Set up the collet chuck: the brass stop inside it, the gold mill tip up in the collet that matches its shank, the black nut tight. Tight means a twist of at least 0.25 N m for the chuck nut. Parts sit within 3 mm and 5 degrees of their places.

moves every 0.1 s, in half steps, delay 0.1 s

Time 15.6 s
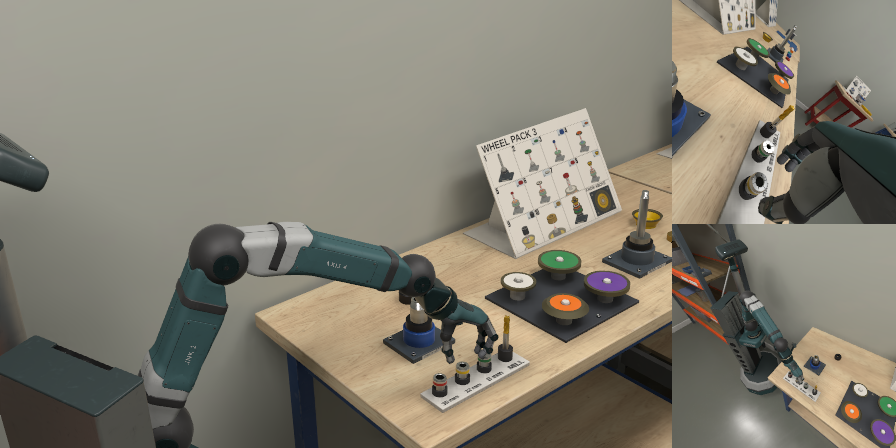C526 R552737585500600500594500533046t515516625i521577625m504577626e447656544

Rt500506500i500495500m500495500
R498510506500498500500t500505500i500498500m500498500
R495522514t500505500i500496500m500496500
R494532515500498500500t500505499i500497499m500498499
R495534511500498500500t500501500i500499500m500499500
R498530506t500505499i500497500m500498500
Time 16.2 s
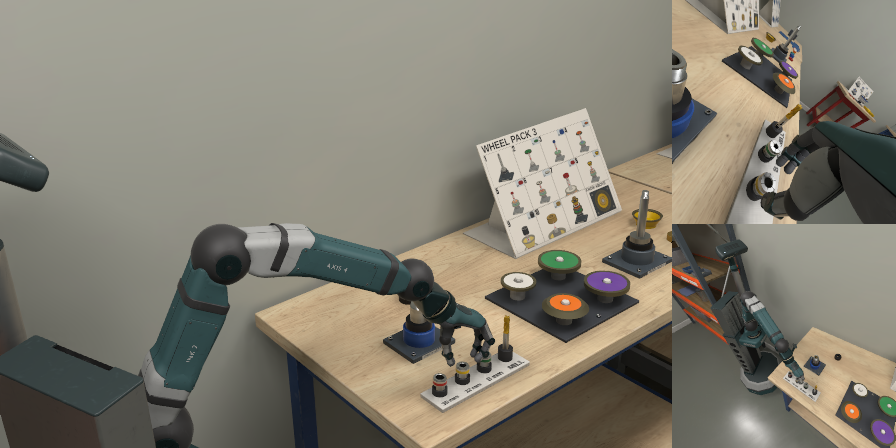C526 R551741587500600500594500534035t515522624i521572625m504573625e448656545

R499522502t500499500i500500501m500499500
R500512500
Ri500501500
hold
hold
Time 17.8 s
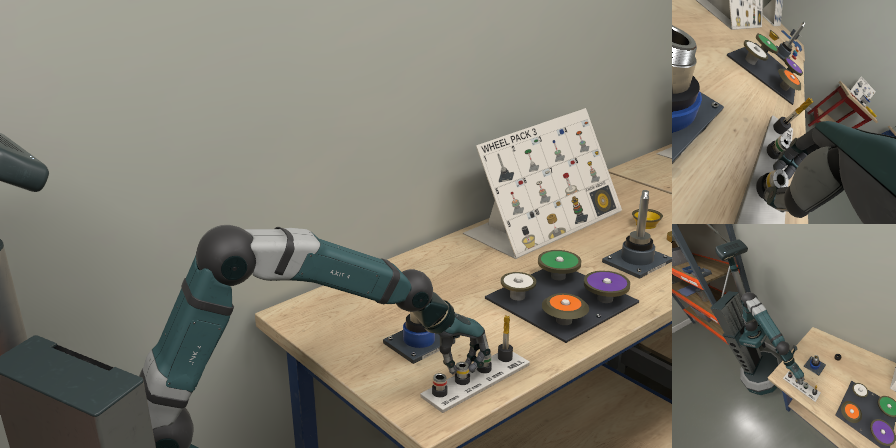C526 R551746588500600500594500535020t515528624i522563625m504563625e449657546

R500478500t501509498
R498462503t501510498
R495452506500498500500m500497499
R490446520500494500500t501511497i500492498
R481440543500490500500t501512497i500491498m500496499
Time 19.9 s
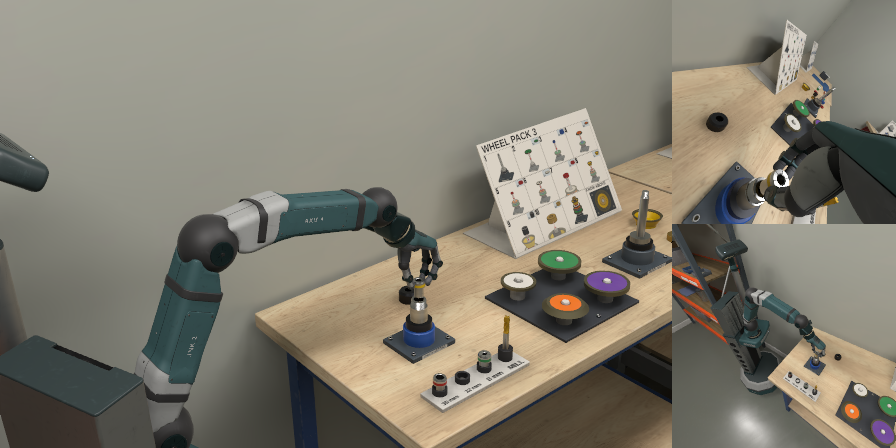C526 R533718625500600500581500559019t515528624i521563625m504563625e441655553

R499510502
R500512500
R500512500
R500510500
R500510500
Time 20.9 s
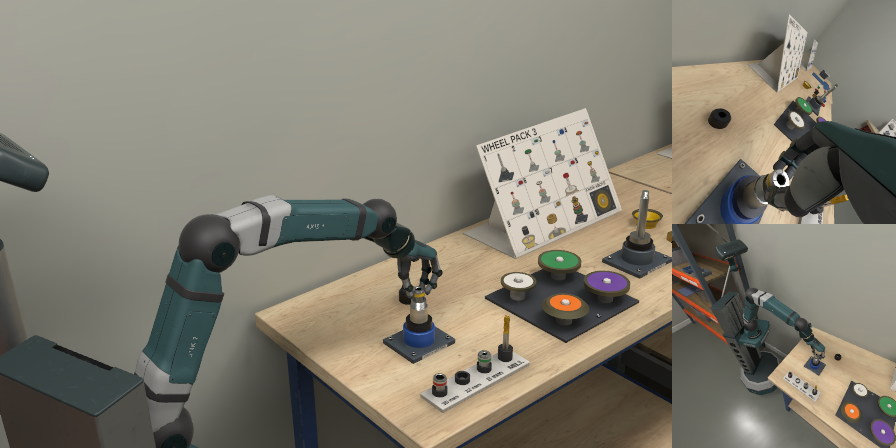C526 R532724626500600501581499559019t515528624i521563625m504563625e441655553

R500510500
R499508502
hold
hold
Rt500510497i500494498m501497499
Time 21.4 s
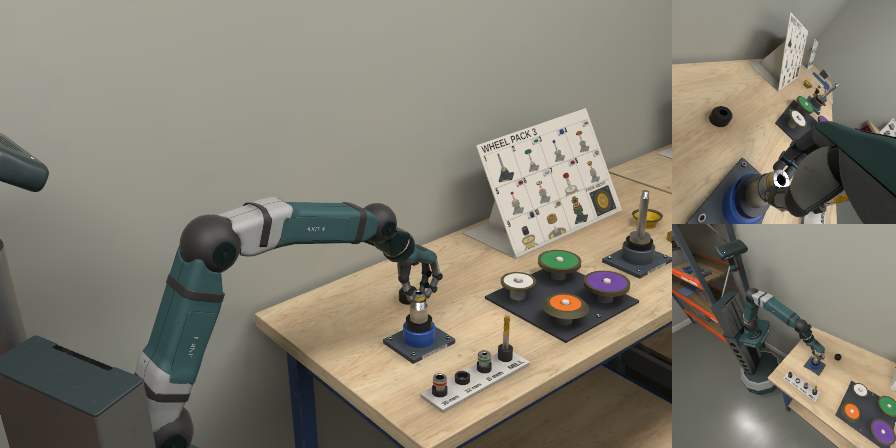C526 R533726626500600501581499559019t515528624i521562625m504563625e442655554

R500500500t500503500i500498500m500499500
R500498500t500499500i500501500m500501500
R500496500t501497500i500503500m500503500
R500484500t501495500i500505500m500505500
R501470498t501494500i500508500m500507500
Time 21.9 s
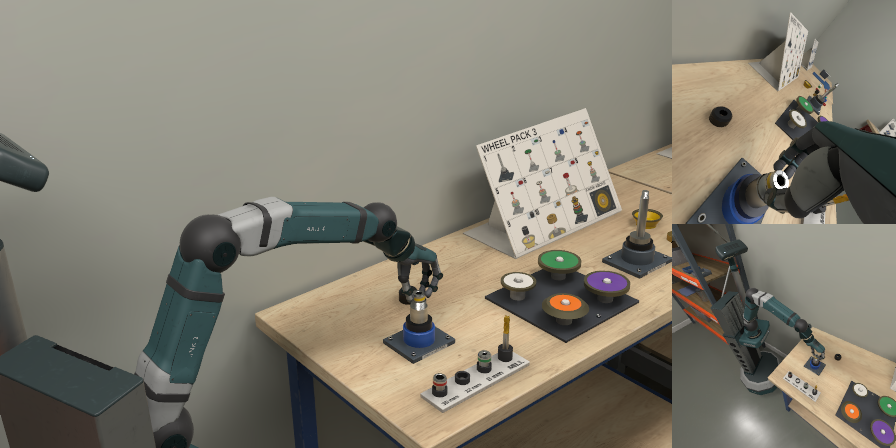C526 R532725626500600501581499559024t515526624i521565625m504565625e442655554

R516464492500502500500t500497500
R534466483500506500500i500503500
R560474472500510500500
R577480464500512500500
R588490460500514500500
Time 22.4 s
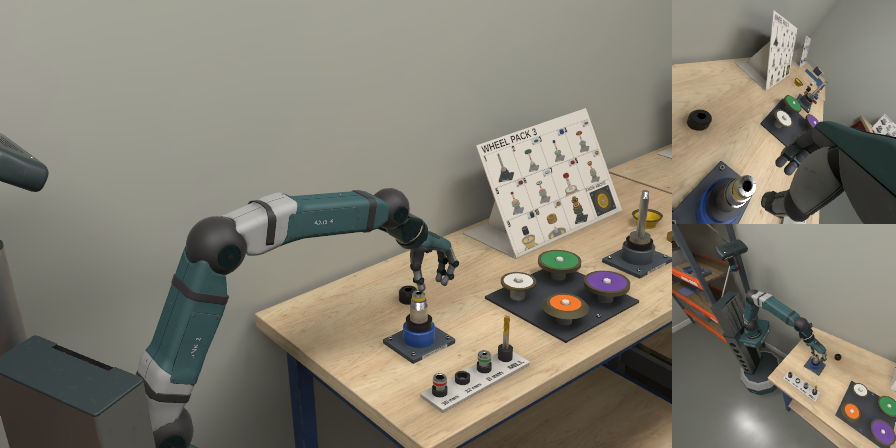C526 R541717621500600501584499554035t515522624i521571626m504571625e444656553

R590498456500514500500
R591504455500514500500
R590510454498512499500
R582516458498510499500
R570522464500510500500
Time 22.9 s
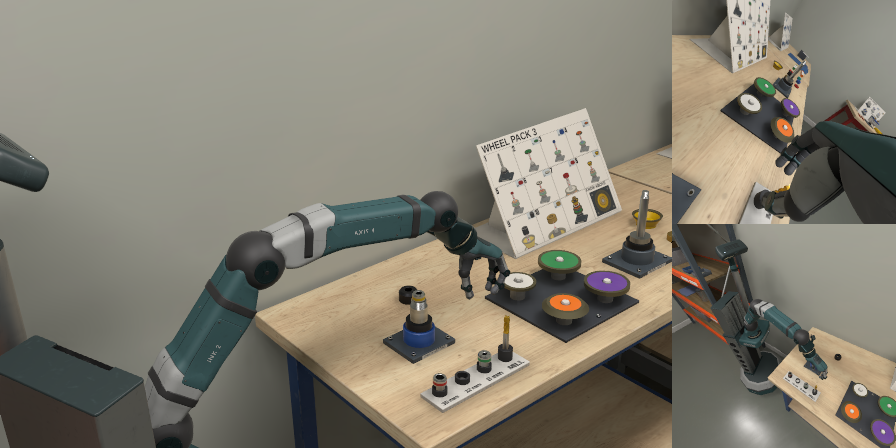C526 R565718611500600500590500544034t515522624i521571626m504571625e459665556

R550526475501508498500
R532528483
R514516490
R506506495500500500500
hold
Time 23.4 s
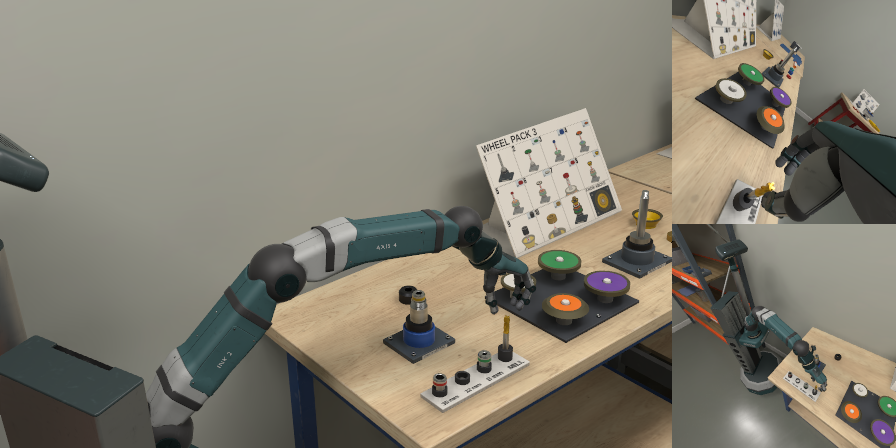C526 R574723606500600500592500539034t515522624i521571626m504571625e468672556

R500500500
R500504500t500506500i500494500m500495500
R500522497
R501542496t500505500i500494500m500495500
R501554498i500499500m500498500
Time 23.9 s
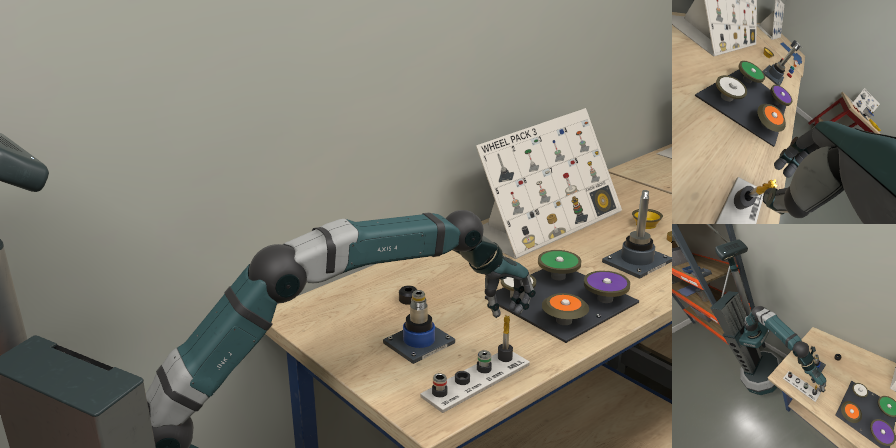C526 R575726605500600500592500539025t515527624i521566626m504567625e468672556

R500558500500500500500t500504499i500496499
R500552500t500502500i500498500m500497500
R500540500t500503499i500496499m500499499
R498522499t501508498i499494498m500497499
Rt500501500i500499500m500499500
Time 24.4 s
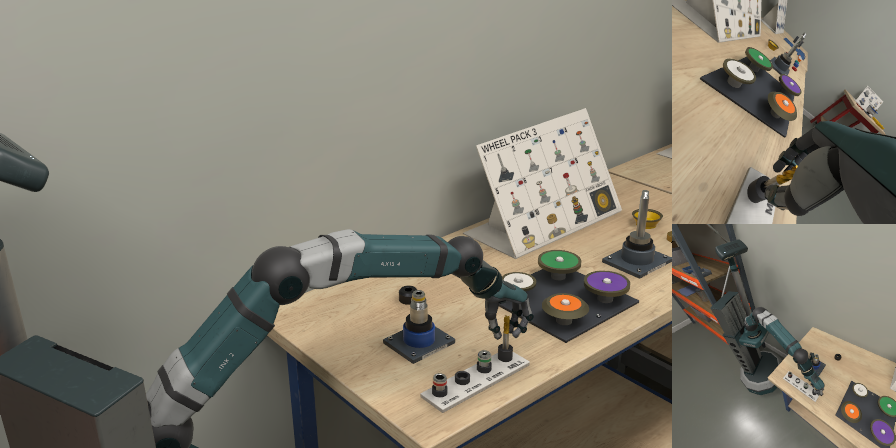C526 R575739605500600500592500539017t515531624i521562625m504564625e469673556

Rt500504499i500498500m500498500
Rt500507498i500496499m500497499
Rt499501501i500497500m500496500
Ri500498501m500497501
Rt499493502i500504501m500497501
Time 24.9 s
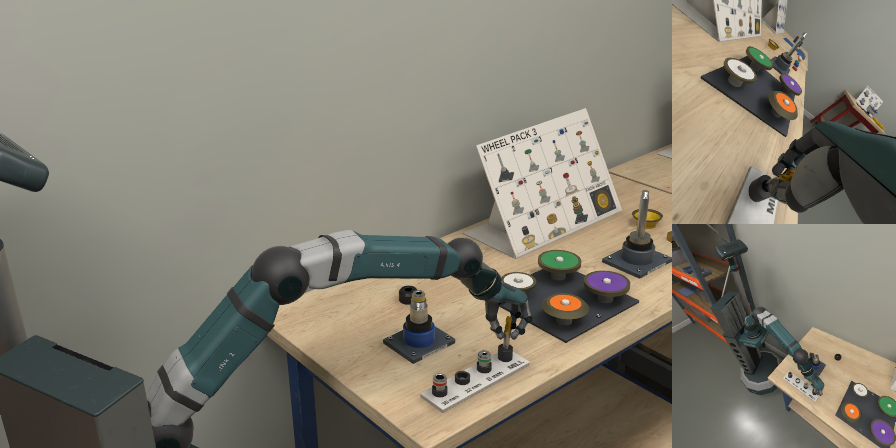C526 R575739605500600500592500539007t515536623i521557624m504560624e469673556

Rm500496501
Ri500504500m500495500
Rm500495500
Rm500494500
Rt501506499i500497499m500499499
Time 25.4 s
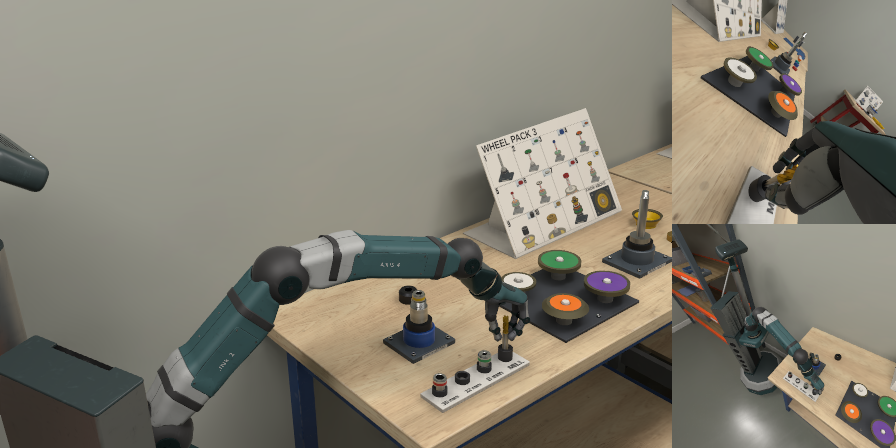C526 R575739605500600500592500539012t515531624i521562625m504554626e469673556

Rt501512497i500494498m501499498
Rt502515496i500492498m501498498
Rt501509498i500495499
Rt501504499i499496499m500498499
R500498500
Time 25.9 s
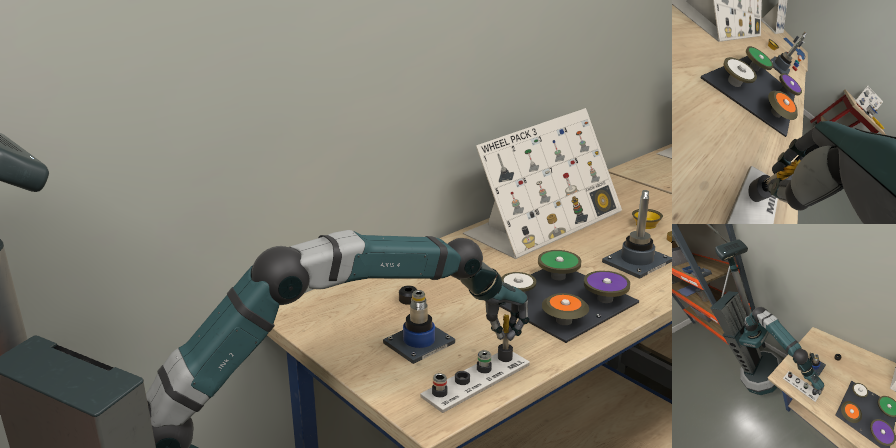C526 R575739605500600500592500539003t515538623i522559625m505552624e469673556

R500486500t500506498i499494498m500498499
R500472500
R500460500
R498456503t501507498
R485448511500498500500t501508498i500493498
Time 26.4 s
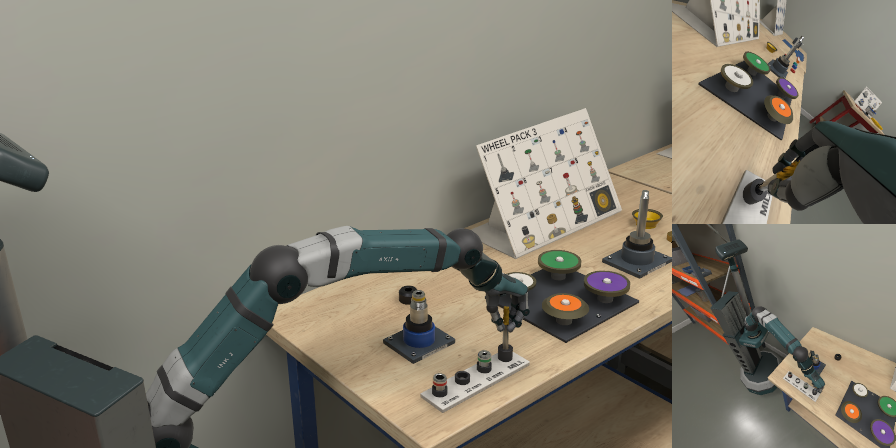C526 R575733605500600500592500539003t515537623i521558625m504552624e468672556

R467440518500496500500t501510497i500492498
R446436528500492500500
R429440538500490500500m500497499
R418444542500488500500i499491497
R415448543500486500500
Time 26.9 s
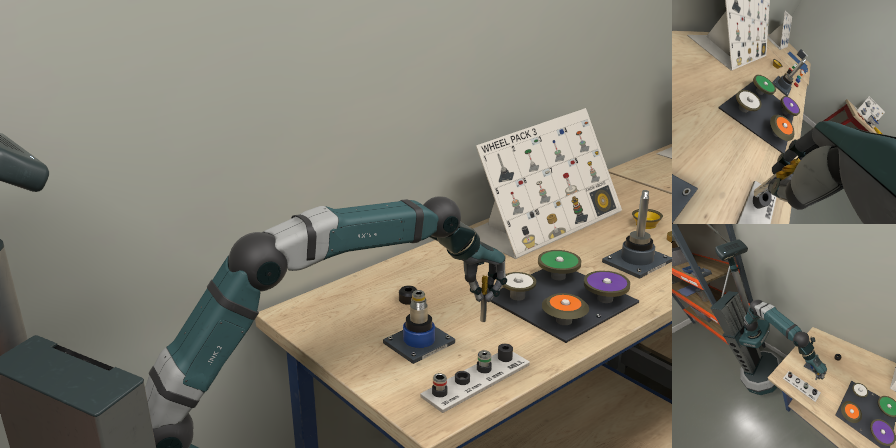C526 R562718612500600500589500545002t515538623i521558625m504551624e460666556

R414452541500486500500
R412458543499486502500
R415466540499486502500
R423478536499488502500t502511496m500499500
R439494527502490501500
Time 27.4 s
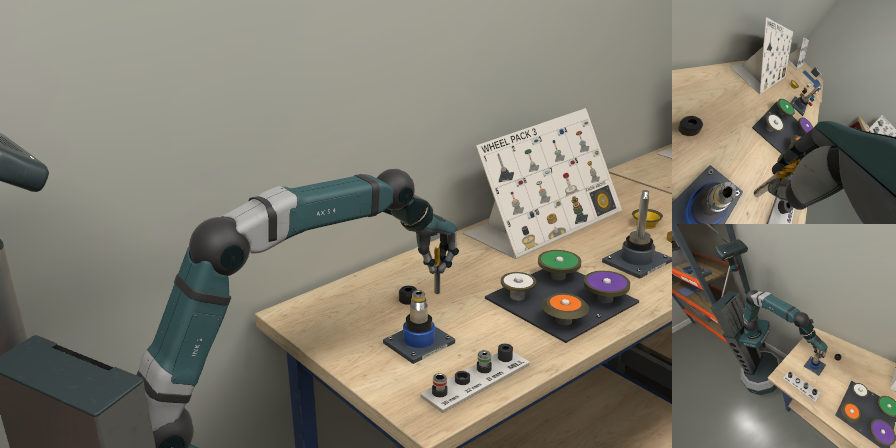C526 R540707622501600500583500556001t515538624i521558625m504550624e445657554

R457508519500494500500
R477510511
Rt502510497i499490496
R498500503499500502500
hold
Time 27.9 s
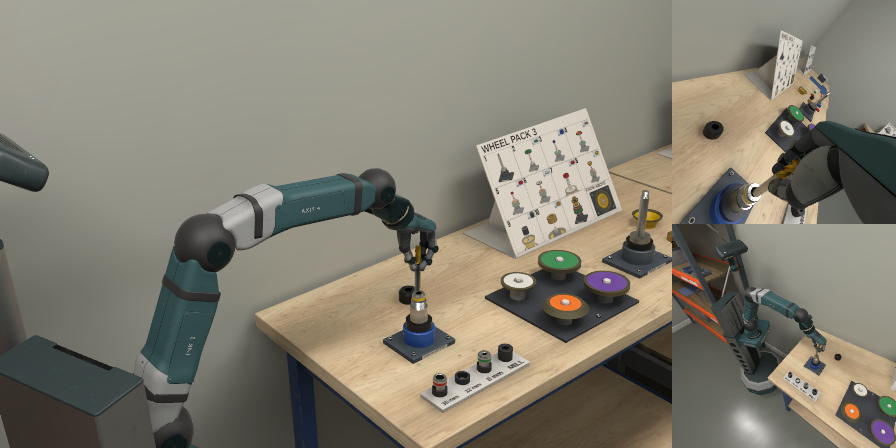C526 R532708625500600500580500560001t515538623i521558625m504550624e440654552

R500500500500500500500
R500498500
R500498500
hold
R501502498504502498500
R503506495511508495500
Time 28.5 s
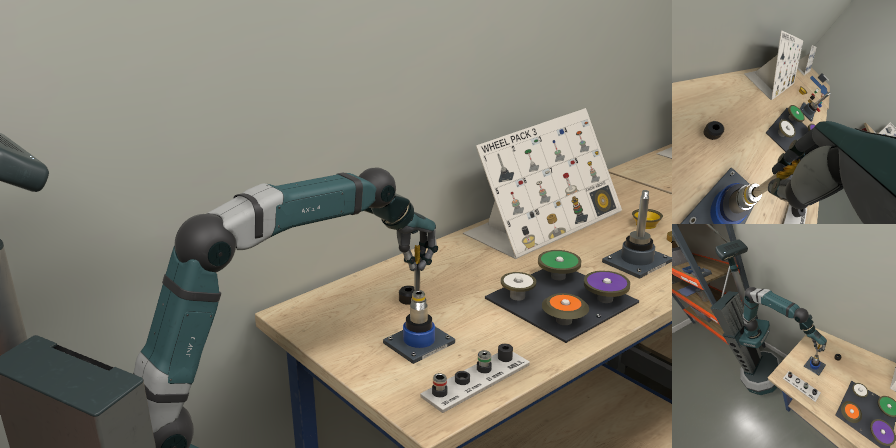C526 R532708626500600500580500560001t515538624i521558625m504550624e440655552

R502508494511508495500
R501510496
R501510498m500500501
R500510500
R500510500
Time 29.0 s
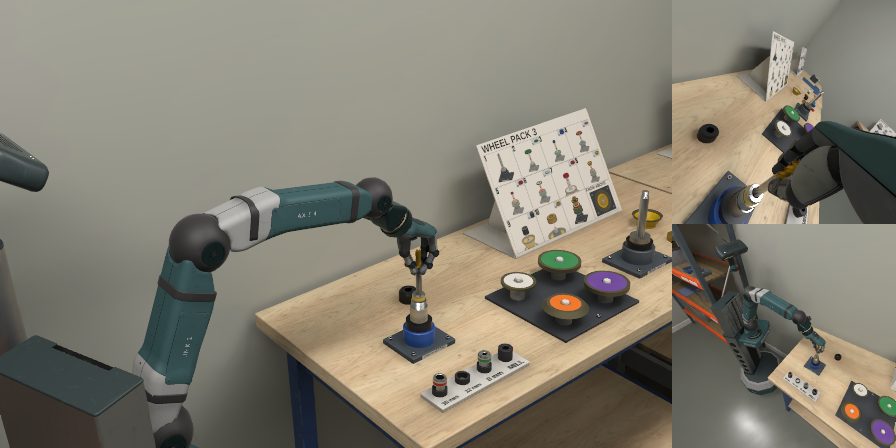C526 R533711625503600505583495556001t515538624i521558625m504550624e438654551

R500510500
R500510500
R500510500
R500512500
R500512500
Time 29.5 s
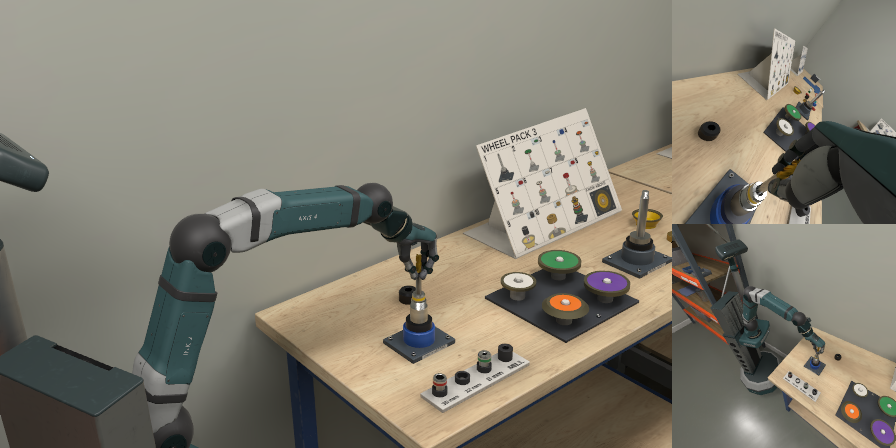C526 R533713625503600505583495556001t515538624i521558625m504550625e438654551

R500510500
R500510500
R500510500
R500510500
R500510500
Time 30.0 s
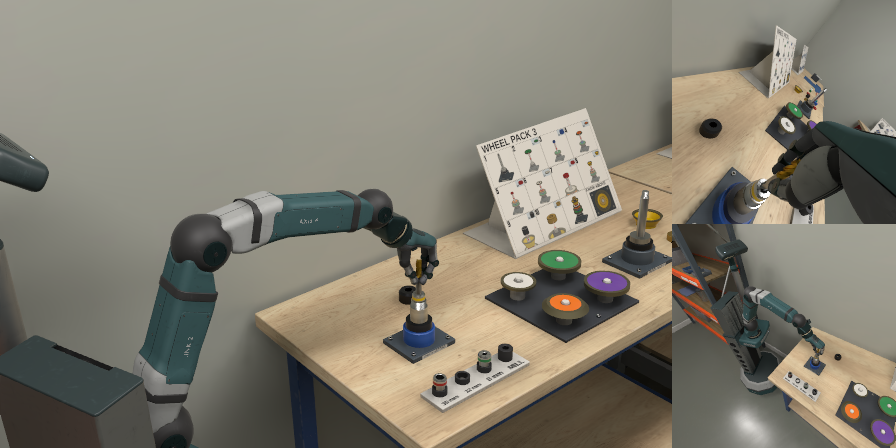C526 R533716625503600505583495556001t515538624i521558625m504550625e439654551

R500512500
R500512500
R500510500
R500510500
R500510500
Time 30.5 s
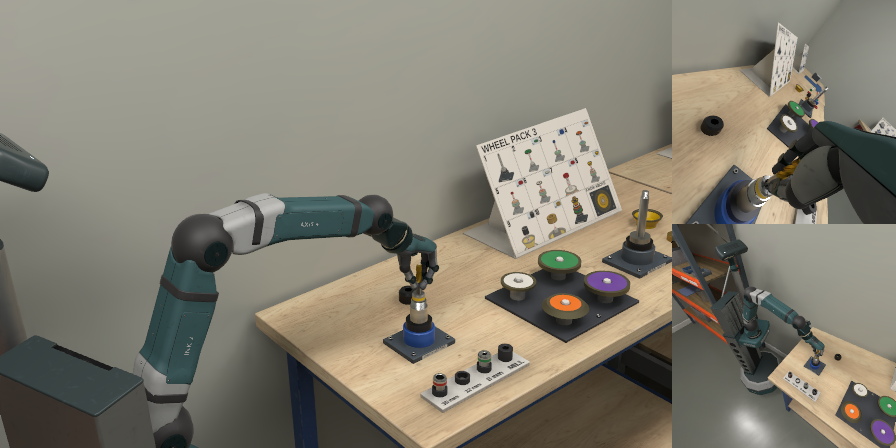C526 R533719625503600505583495556001t515538624i521558625m504550625e439654551

R500508500
hold
R500502500
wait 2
Rt501505499i500495499
R500500500t500499500i500499500
Rt500498500i500502500m500502500
R502496501499500502500t500496500i500504500m500505500
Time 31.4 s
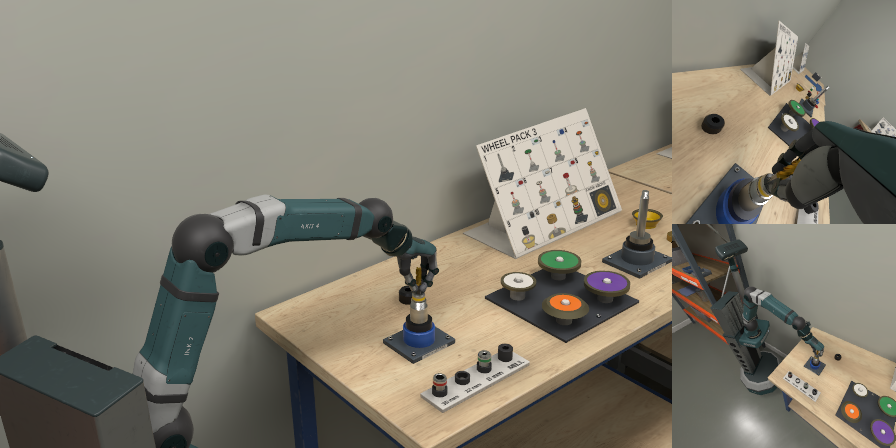C526 R532721625503600505583495556002t515537624i521559626m504550625e439654551

R502484501t500490500i500511500m500518500
R500472500497498500500t500478500i500523499m500534500
R498464499t500474500i500526500m500531500
R500462500t500481500i500516500m500519500
R500460500499500502500m500506500
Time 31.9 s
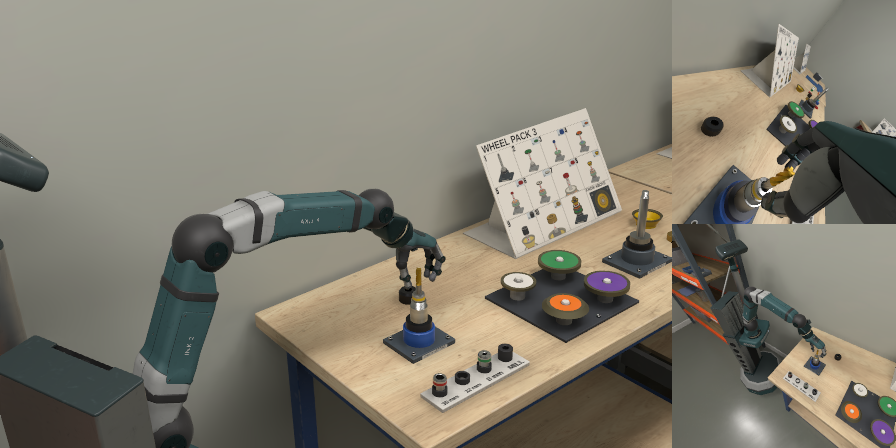C526 R533716625502600504582496557049t515517624i521581625m504581625e439654551

R501458506499498502500
R502476531497494500500
R505502562497490500500
R505532582499488502500
R503550588500488500500
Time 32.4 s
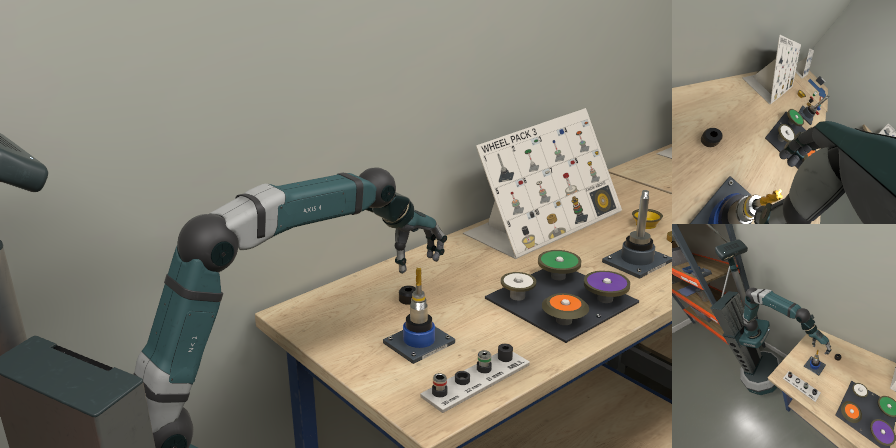C526 R533709631501600502580498560065t515507624i521587625m504587625e442656555

R500560589500488500500
R499566588500488500500
R495570585500488500500
R495570583500488500500
R495568573500490500500
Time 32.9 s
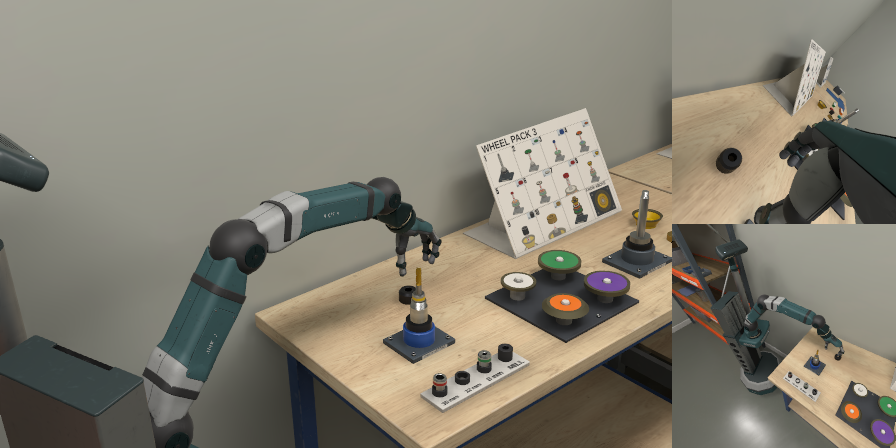C526 R533725654500600501573499569065t515507624i521587625m504587625e451666569

R496566561500492500500
R497556542500494500500
R497544528
R498524513501498498500
hold
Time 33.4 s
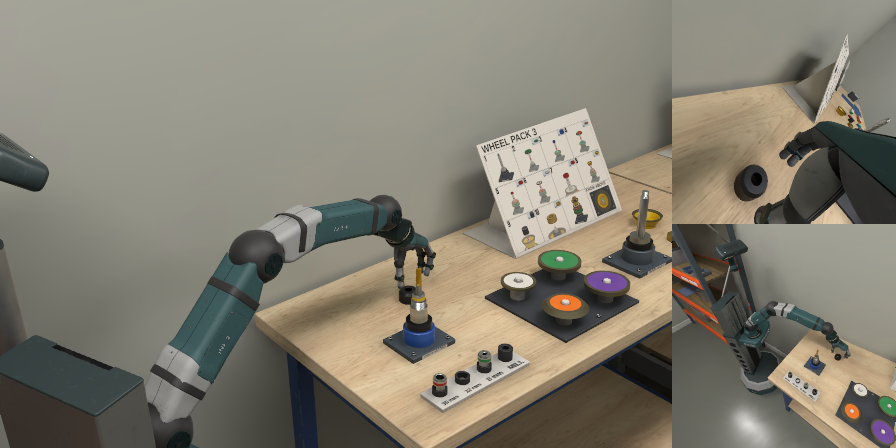C526 R533741668500600500568500573065t515507624i521587625m504587625e457676579

hold
hold
R494514505500498500500t500505500i500495500m500495500
R490526510
R489538512t500502500i499500500m500499500
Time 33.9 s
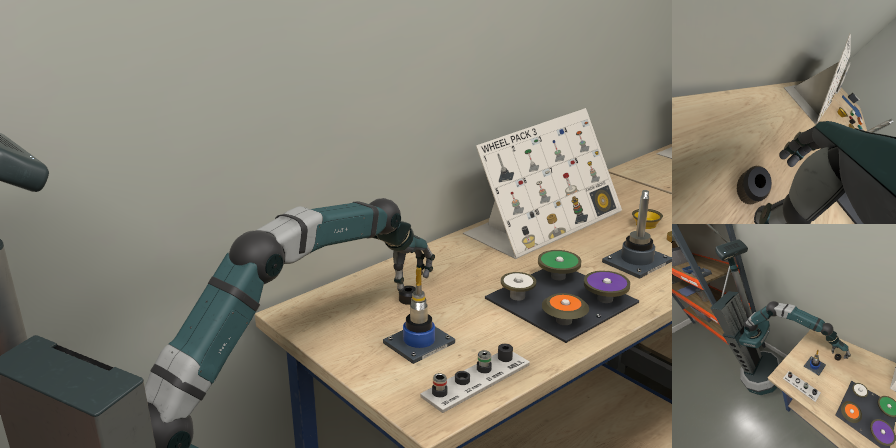C526 R532742669500600500567500574063t515508624i521586625m504586625e456677580

R491540509500498500500t500506500i500498500m500499500
R495534504t501500500i500499500
R499526502t500505500i500496500m500497500
R500514500t500499500i500499500m500499500
Rm500499500
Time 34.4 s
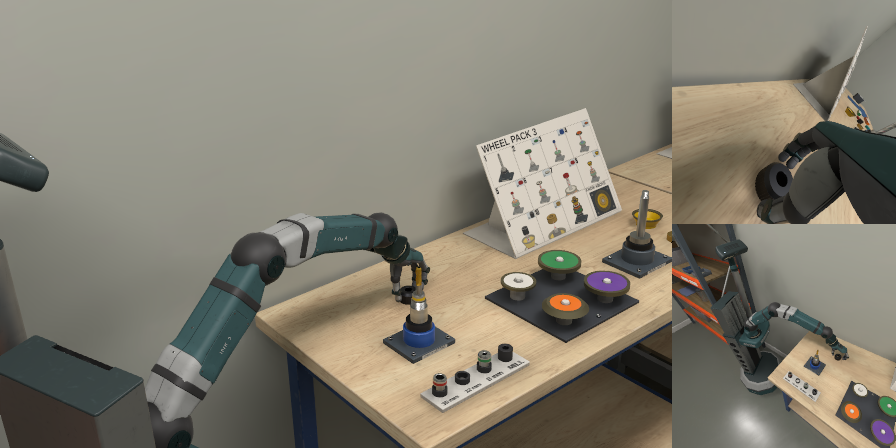C526 R530751670500600500566500575054t515513624i521582625m504582625e457679582

hold
hold
Rt500505500i500495500m500495500
hold
Rt500505500i500495500m500495500
Rt500504500i500495500m500495500
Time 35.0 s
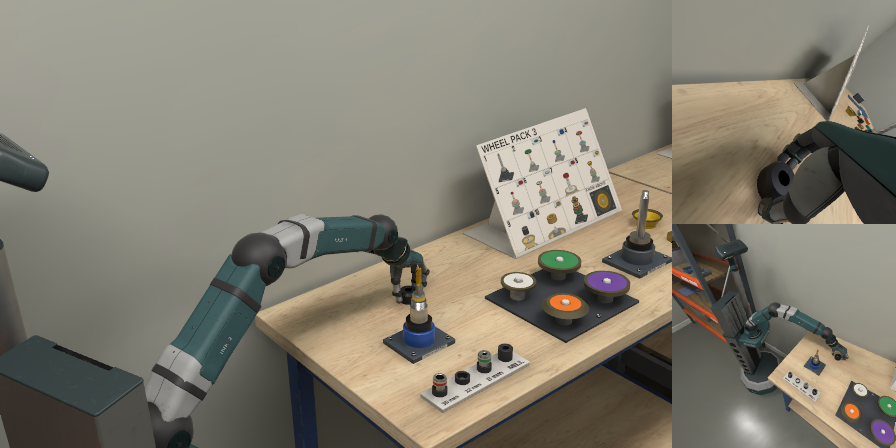C526 R530752670500600500566500575047t515516624i521578626m504578625e457679582

Rt500504500i500495500m500495500
Rt500499500i500498500m500495500
Rt500505499i500497499m500499499
Rt501511498i500493498m500498498
R501498498t501517497i500491498m500496498
R500480493
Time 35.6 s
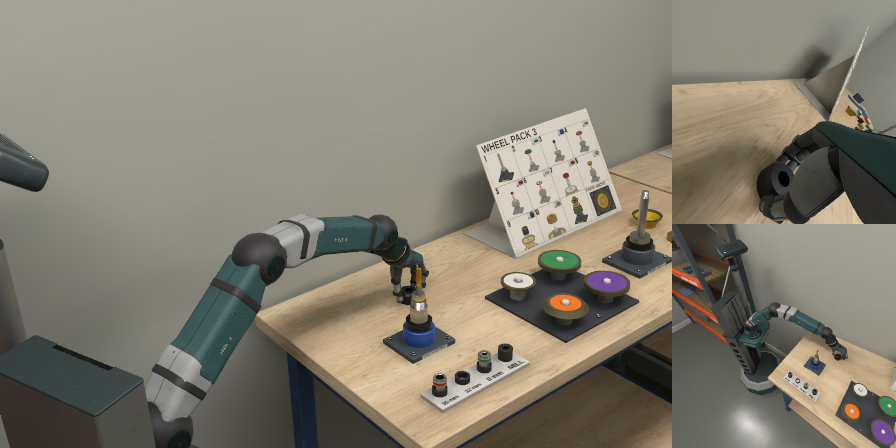C526 R530752670500600500566500575040t515518624i521573625m504574625e457679582

R502458484500502500500t501516497i499490498m500495499
R502436470500504500500m500494499
R501424457500506500500
R501418447500506500500
R503416441500506500500
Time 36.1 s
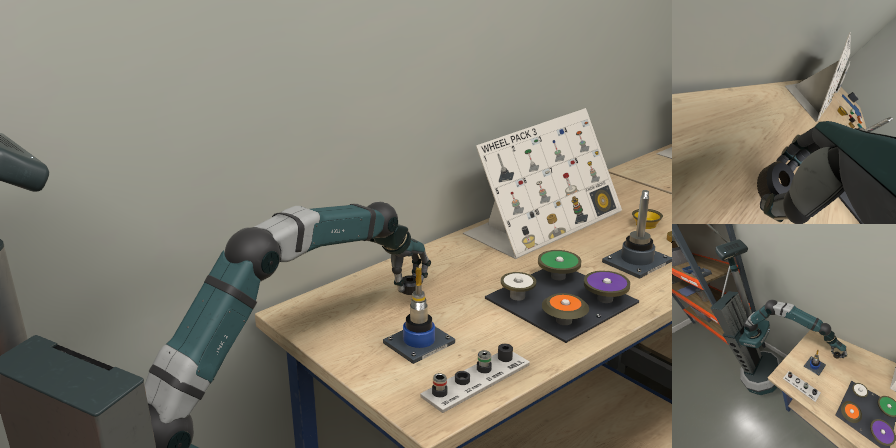C526 R531740665500600500568500573039t515519624i521573625m504573625e454673577

R504418439499508502500
R504418436499508502500
R505420432500508500500
R505420432500508500500
R506424430499510502500
